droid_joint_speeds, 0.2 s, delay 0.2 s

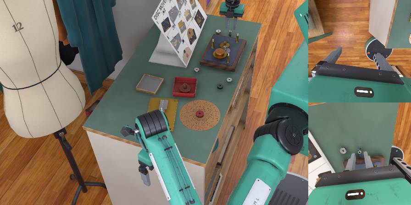R joints 109 66 -117 95 -83 80 -78, 579 -464 62, -1 1 -100, -97 -24 0, 26. L joints -51 84 79 125 104 -115 33, 348 487 224, 0 0 -100, 0 -100 0, 110. Torso joints 608. Base. Camera -75 965 1209, 44 -52 -73, -82 -57 -9

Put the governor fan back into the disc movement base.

[-0.11, -0.01, -0.02, -0.01, -0.05, -0.12, 0.01, 0.76, 0.00, 0.00, 0.00, 0.00, 0.00, 0.00, 0.00, 0.00, 0.000, 0.000, 0.000, 0.00]
